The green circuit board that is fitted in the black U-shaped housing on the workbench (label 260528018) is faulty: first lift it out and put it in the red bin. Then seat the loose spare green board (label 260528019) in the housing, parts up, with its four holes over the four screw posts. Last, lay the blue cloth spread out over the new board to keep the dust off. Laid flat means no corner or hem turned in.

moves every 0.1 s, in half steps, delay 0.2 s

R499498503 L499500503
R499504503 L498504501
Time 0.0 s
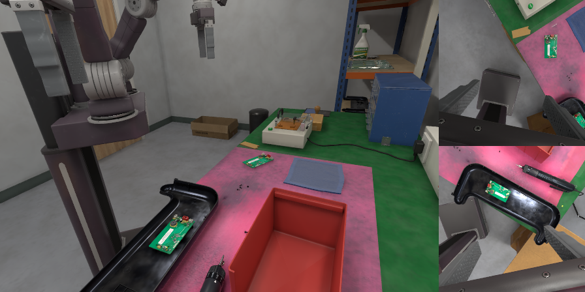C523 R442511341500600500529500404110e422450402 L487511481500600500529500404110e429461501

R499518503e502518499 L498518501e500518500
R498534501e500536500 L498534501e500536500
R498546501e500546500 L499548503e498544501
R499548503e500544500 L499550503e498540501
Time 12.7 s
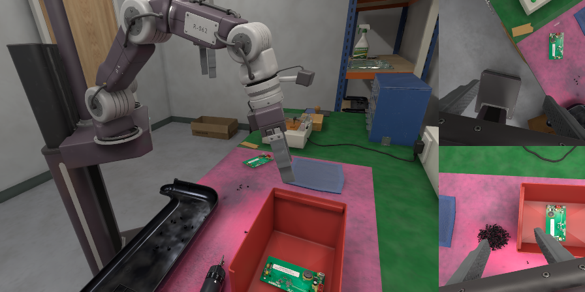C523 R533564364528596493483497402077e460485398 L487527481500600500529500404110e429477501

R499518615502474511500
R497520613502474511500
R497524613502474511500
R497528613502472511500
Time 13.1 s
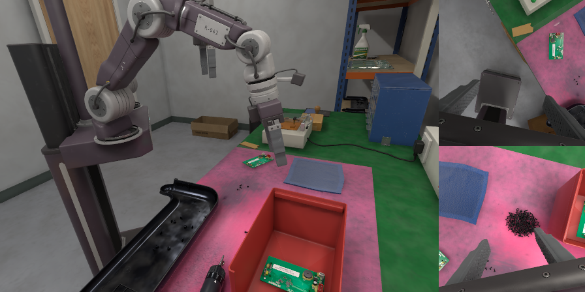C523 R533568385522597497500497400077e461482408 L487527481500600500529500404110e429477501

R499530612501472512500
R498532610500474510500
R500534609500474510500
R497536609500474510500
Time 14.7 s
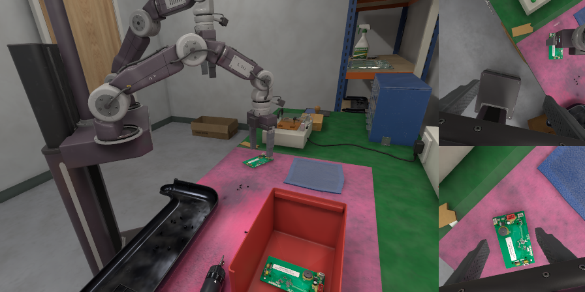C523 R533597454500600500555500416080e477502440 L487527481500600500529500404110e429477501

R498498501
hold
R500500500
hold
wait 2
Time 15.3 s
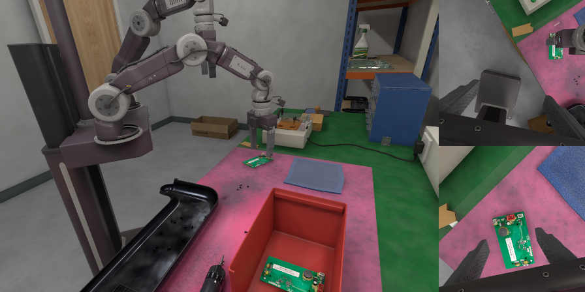C523 R533597454500600500555500416080e477502440 L487527481500600500529500404110e429477501

R496510501500500500496
R497522499500500500495
R497528499
R498528501
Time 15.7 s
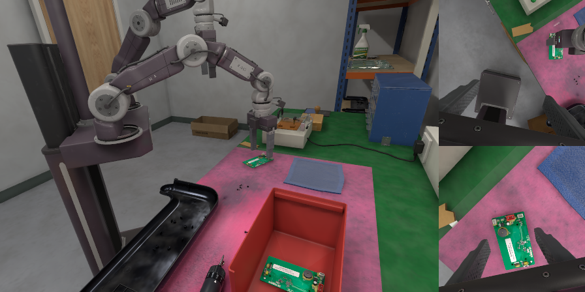C523 R533599454500600500555500416075e477502440 L487527481500600500529500404110e429477501

R498526501
R498520501
R497512499
hold
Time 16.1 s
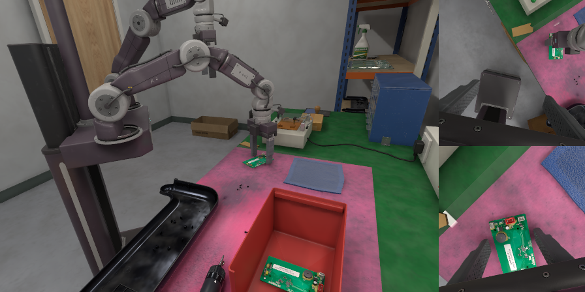C523 R533605454500600500555500416075e479506441 L487527481500600500529500404110e429477501

hold
R498500501500500500480
hold
hold
hold
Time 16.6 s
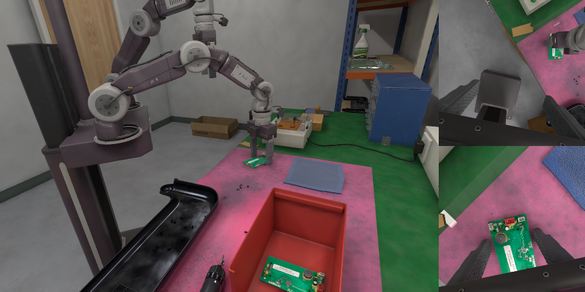C523 R533606454500600500555500416075e479507441 L487527481500600500529500404110e429477501

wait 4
R498488501
R498470501
R497444499
R495426496
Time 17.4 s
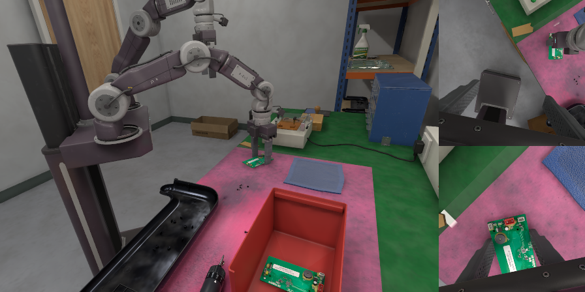C523 R533606454500600500555500416060e479506441 L487527481500600500529500404110e429477501

R481418479500496500500
R466422458500492500500
R450444437498488501500
R439468421498486501500
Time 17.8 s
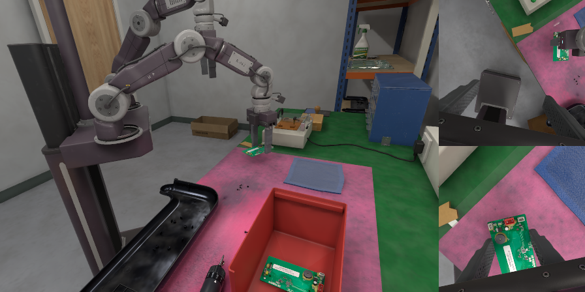C523 R532592452501600500556500417060e475497439 L487527481500600500529500404110e429477501

R433484413498486501500
R432488411499484503500
R430490412499484503500
R430492412498484501500
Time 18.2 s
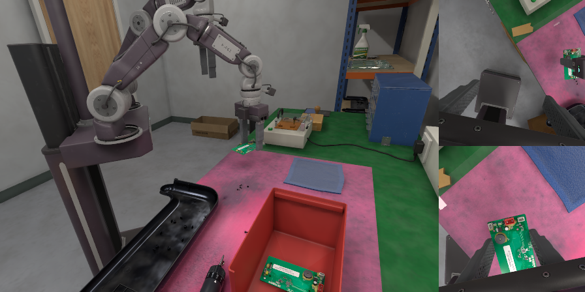C523 R521584436501600500563500423060e465483431 L487527481500600500529500404110e429477501

R431492409498484501500
R431494409498484501500
R431496409497484502500
R432496411497484502500
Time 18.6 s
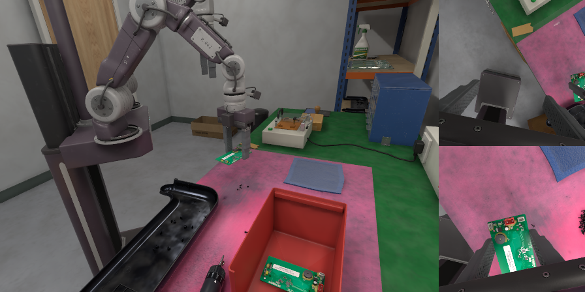C523 R507582418501600501572500431060e456475422 L487527481500600500529500404110e429477501

R432498411498484501500
R430500412498484501500
R429500410497484499500
R431502409496482501500
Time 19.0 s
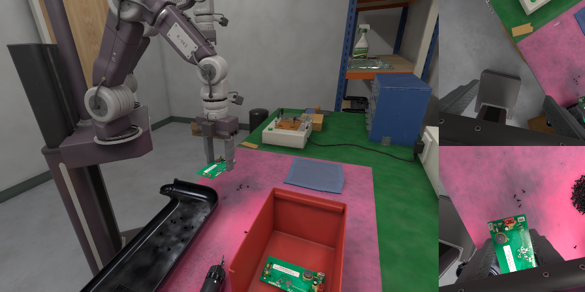C523 R493582399500600501579500439060e448471414 L487527481500600500529500404110e429477501

R432504411497482502500
R432506411498484501500
R433510413498484501500
R439520421497484502500
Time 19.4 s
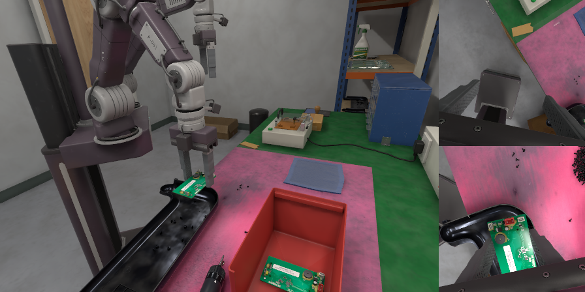C523 R479582380501600501586500450060e441470406 L487527481500600500529500404110e429477501

R457542444497490502500
R474562469
R489566488
R496558498
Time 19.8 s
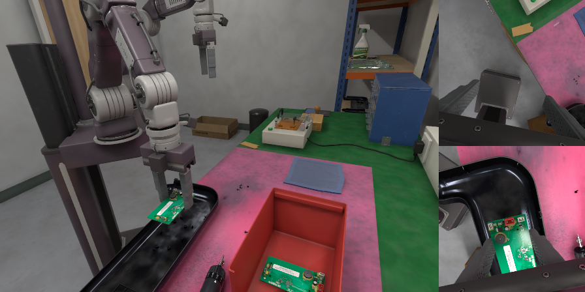C523 R468586366501600501591500458060e439472397 L487527481500600500529500404110e429477501

R498544501
R498532501
R500516500
hold
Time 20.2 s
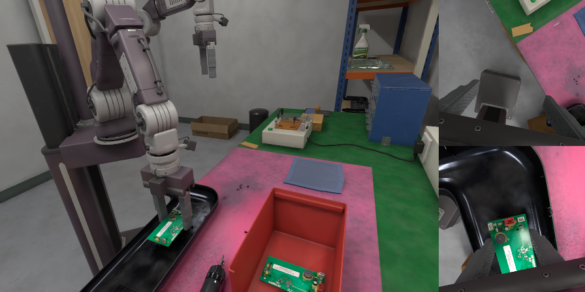C523 R466600363500600500591500458060e444478390 L487527481500600500529500404110e429477501

hold
hold
R498504501500498500500
R498510501
R498510501
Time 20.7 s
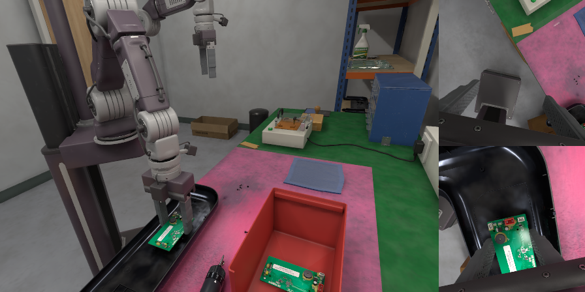C523 R466602363500600500591500458060e445479389 L487527481500600500529500404110e429477501

R498508501
R498504501
hold
hold
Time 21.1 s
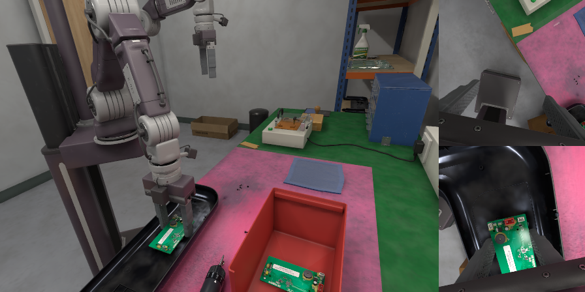C523 R466604363500600500591500459060e446481388 L487527481500600500529500404110e429477501

R498500501500500500515
hold
hold
hold
R498496501
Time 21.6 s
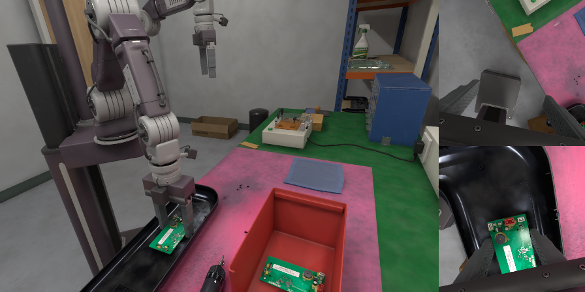C523 R466605363500600500591500459075e446481387 L487527481500600500529500404110e429477501

R498480501
R498462501
R499440503
R502426503500502500503
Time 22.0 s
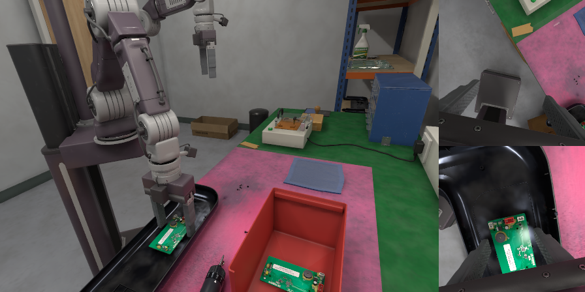C523 R466603363500600500591500459075e445480388 L487527481500600500529500404110e429477501

R519418516502510499500
R539422532503520498506
R563446549505532497500
R582472560505540497500
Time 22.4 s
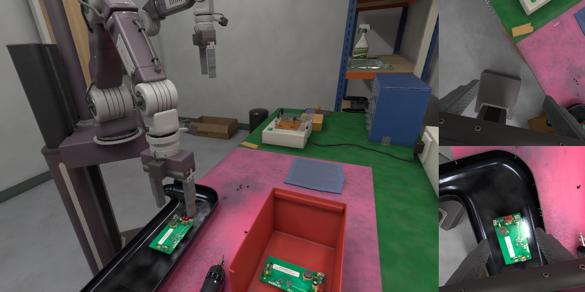C523 R469587365500600500589500455081e440473396 L487527481500600500529500404110e429477501

R592488568507544495500
R593492569507546495505
R592492570507550493500
R592494570506554491500
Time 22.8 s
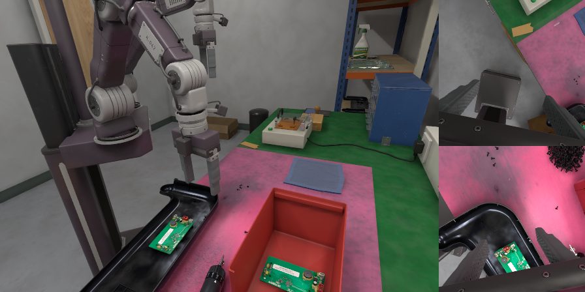C523 R483581375503600502575499434081e443471403 L487527481500600500529500404110e429477501

R593500569506554491500
R595504568506552491505
R594508567506550491500
R594510567503548491500
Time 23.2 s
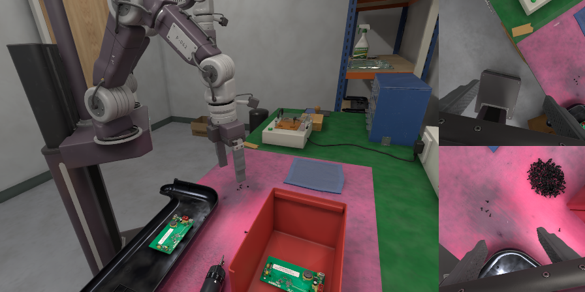C523 R505581391509600504542499409091e451474408 L487527481500600500529500404110e429477501

R592514568502546492500
R592516568502544492504
R591518566502542492500
R591520566500540490500
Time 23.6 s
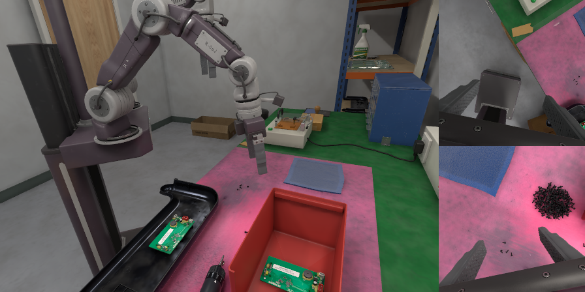C523 R523583403514599501513499401091e461480414 L487527481500600500529500404110e429477501

R591522566500538490500
R590524564499538491504
R586524562500536493500
R580524557500534493500
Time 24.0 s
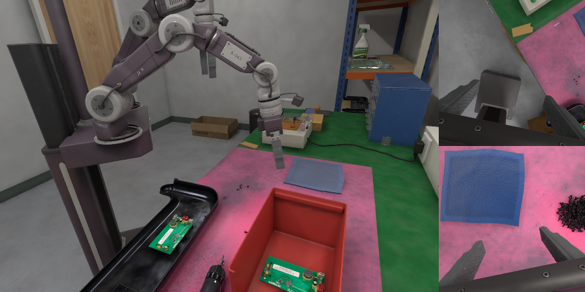C523 R544588418519598496480499402099e472491422 L487527481500600500529500404110e429477501

R562518545498528494500
R540512531498520494500
R519506516499510496500
hold
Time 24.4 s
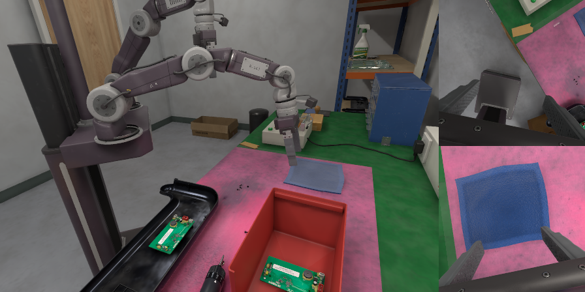C523 R559592428520597490459499409099e482511430 L487527481500600500529500404110e429477501

R501498502
hold
hold
hold
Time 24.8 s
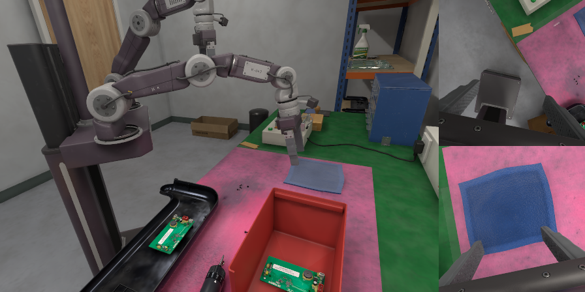C523 R561592430521597489456500410099e484516431 L487527481500600500529500404110e429477501

R497508499
R497518499
R500530500499500498500
R500538500499500496500
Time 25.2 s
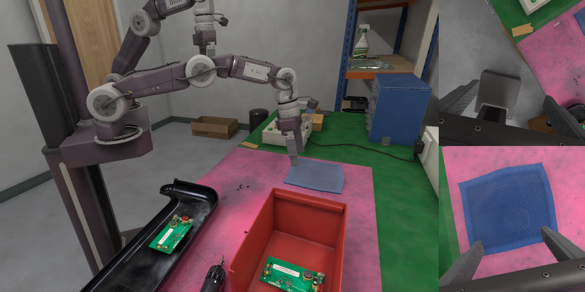C523 R561593430521597489456500410099e484516431 L487527481500600500529500404110e429477501

R500536500
R498528501
R498522501
R497518502
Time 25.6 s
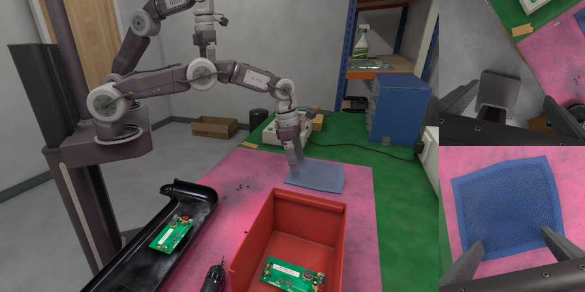C523 R562602429523597489456500410099e484518431 L487527481500600500529500404110e429477501

R489508505
R478502510
R467502515
R458502519
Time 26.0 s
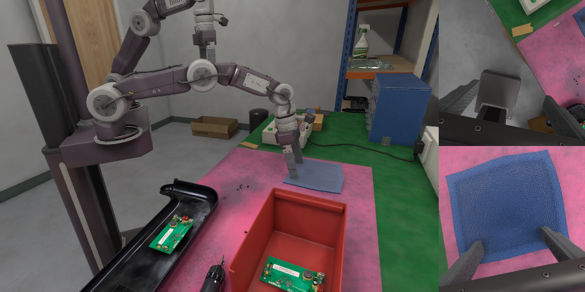C523 R561605430523597489456500410099e485519432 L487527481500600500529500404110e429477501

R453502520
R453502520
R453502520
R455502519
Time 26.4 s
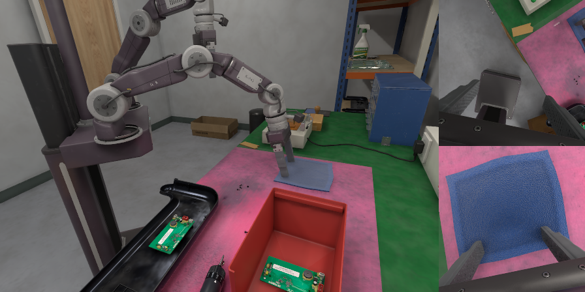C523 R554605433524596489456500410099e482510434 L487527481500600500529500404110e429477501

R461502517
R467500513
R478488507
R488474503499498503496 L498500501500500500497
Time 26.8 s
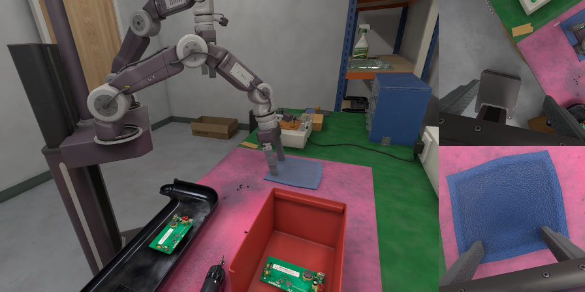C523 R546605437524596489456500410099e478502436 L487527481500600500529500404110e429477501

R493466497499488503500 L508510497501504497500
R492468491502474503489 L520524494502508492490
R490476490503458505500 L537544487504512488500
R490486490502446506491 L551558479504516485492
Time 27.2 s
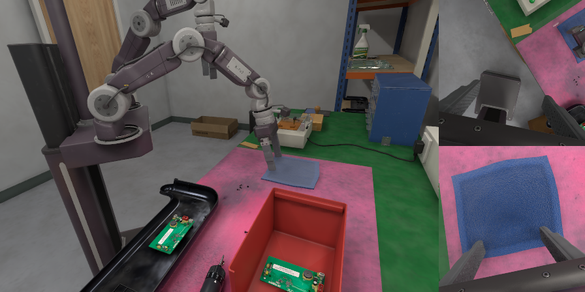C523 R544601437523597489460500409095e476498435 L488528481501600500528500404107e430477500

R490492490500440507500 L564570476502518482500
R489494488498438508492 L568576475503520479491
R488494486498436508500 L570576474501522477500
R487496485498436508492 L571576473500524476490
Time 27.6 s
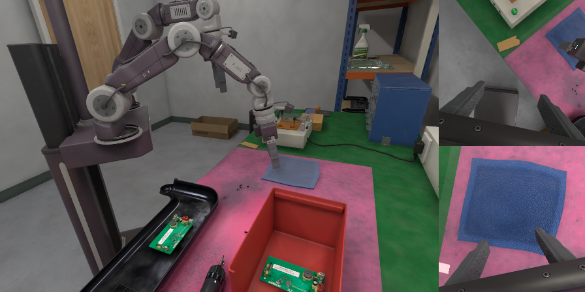C523 R542597434520598500500500400071e475495431 L500542476512599502516500401083e432480498

R487498485498438508500 L571576473499524474500
R485496486496438508492 L570576471501526473488
R486496483495438506500 L572574470499528470500
R486496483495438506492 L571574469496530469490
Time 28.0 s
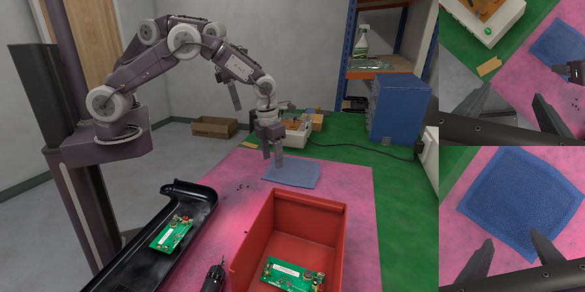C523 R540597431514599506539500408063e476496426 L514556471526597500501500400073e437485495

R486496483495438506500 L572574470494528470500
R486496483492438506492 L572572470494528473491
R488496482492438506500 L571570469492526474500
R488496482492438503493 L571568469492524474491
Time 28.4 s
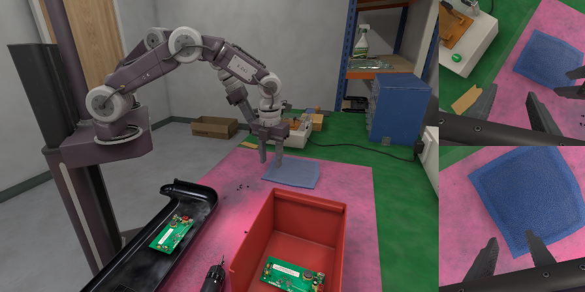C523 R537596427506600507576500435047e477498424 L529573465544590492481500402051e442493493

R488496482492442503500 L571564469491524477500
R489496483494446502500 L567556471491522480497
R492496488494460502500 L553540478493516483500
R494496492496474501500 L535526484494510487500
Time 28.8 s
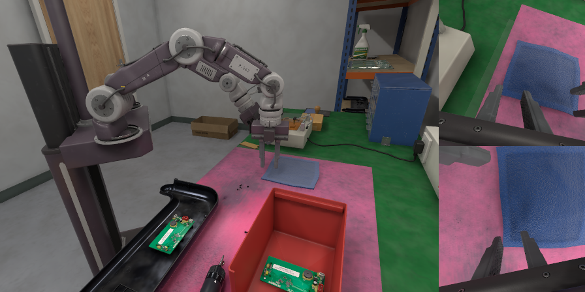C523 R535596423501600502598500479032e477499423 L545589457555580477462500408030e451508492

R495496496497486499500 L516510491496506491500
R496496501499494498497
R497498502500500500500
R498498501
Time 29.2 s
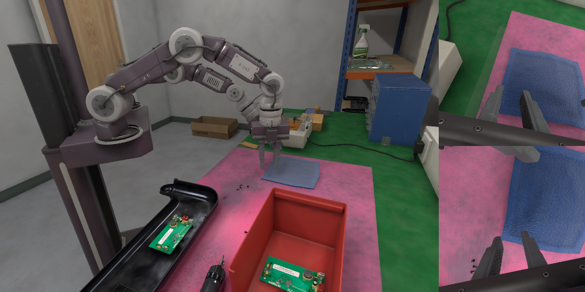C523 R534596421500600500600500496032e477499423 L552595454559575470455500411030e454521493

hold
L498498501
hold
hold
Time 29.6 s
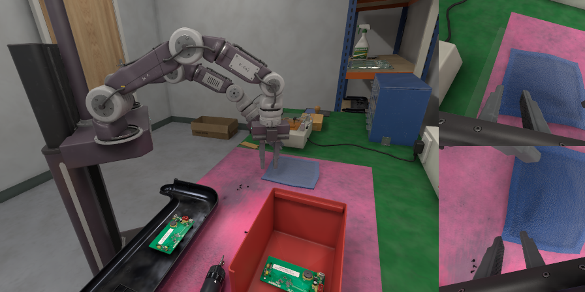C523 R534596421500600500600500496029e477499423 L552594454560575470455500411030e454521493

hold
hold
L497496502
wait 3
R498512501 L497512502501502502500
R500526500 L496526501501504502500
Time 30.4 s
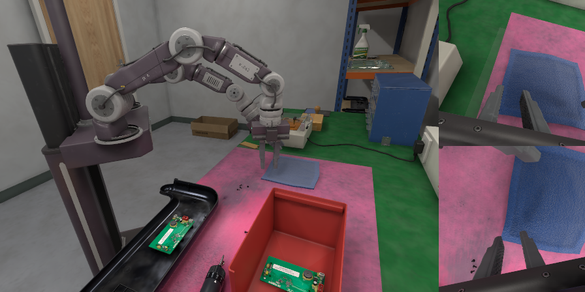C523 R534596421500600500600500496029e477499423 L552594454560574470455500411030e454521493

R502534499500498500500 L496534501
R502534499 L498534501498502501500
R499530498 L497528502
R497522499499500498493 L496522501500502500492
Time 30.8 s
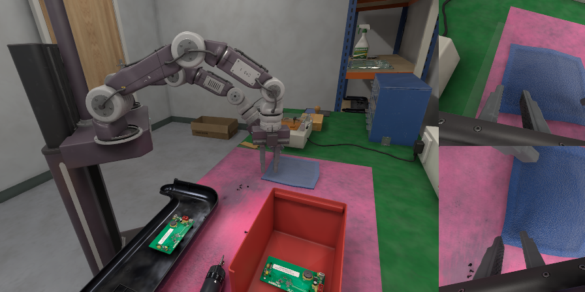C523 R535599421500600500600500496029e479502423 L552598454558575470454500411030e455525493

R498510501 L494510499
R498502504500500500490 L494502495500500500490
R501502504500500500490 L494504492500500500500
R500502507500500500490 L493502490500500500490
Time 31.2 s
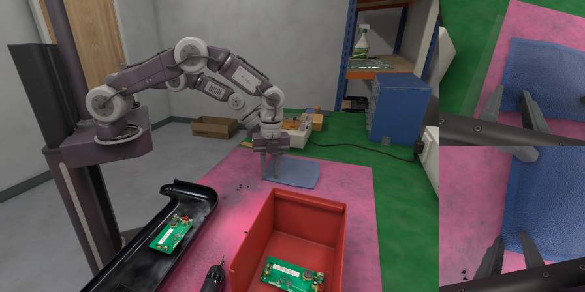C523 R535605421500600500600500497023e480504423 L552603454558575469453500412030e456529493

R500502507500500500495 L492502491
R499502506500500500495 L492502491500500500495
R499502506 L492502491500500500495
R498502508 L492504491
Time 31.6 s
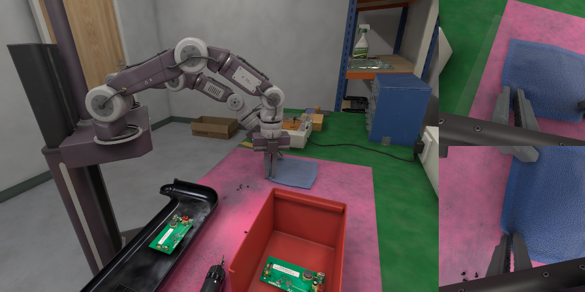C523 R536605422500600500600500497008e480505423 L551603452558575469453500412010e455529492

L493504493
R499500506 L495502496
R501490502501500502490 L498492497499502503490
R503478501 L501480497498504501500
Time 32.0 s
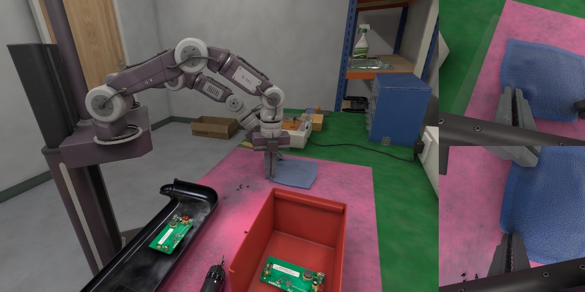C523 R536605422501600499600499497005e480505424 L551603451559575469453500412005e455528491

R508460497 L507460495498504497500
R511442495 L510442493498504497500
R513426494 L512424492498506497500
R513418494 L513416494497508495500
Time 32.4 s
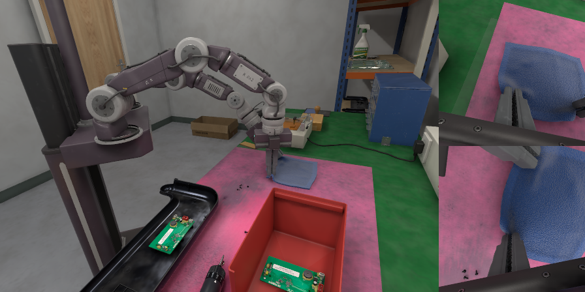C523 R537601422500600500600500497004e480504423 L552600450558574467452500412004e455527492

R511412495500502500500 L509412496495508493500
R508412497 L506410498495508493500
R502412499 L502410499495508493500
R497414499 L498412501495508493500
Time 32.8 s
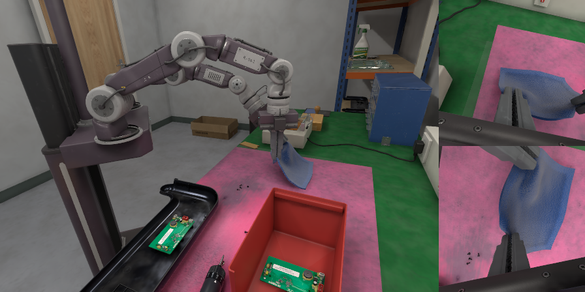C523 R540587421500600500600500497004e478500423 L554586448559572464448499415004e455522493

R496422501 L494422502497508495500
R495434503 L492432503497508495500
R495452503500502500500 L494450502
R494468502 L495466503498504497500
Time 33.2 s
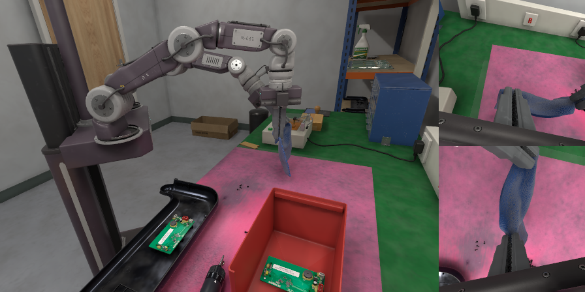C523 R541567420500600500600500496004e477498423 L555566448560568458443500418004e453513495

R494484502 L497482502
hold
R497498502
hold
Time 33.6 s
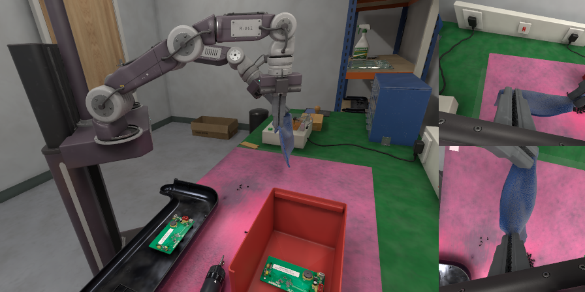C523 R540560420500600500600500495004e476497423 L555558448560566455440500420004e452509496

hold
hold
hold
hold
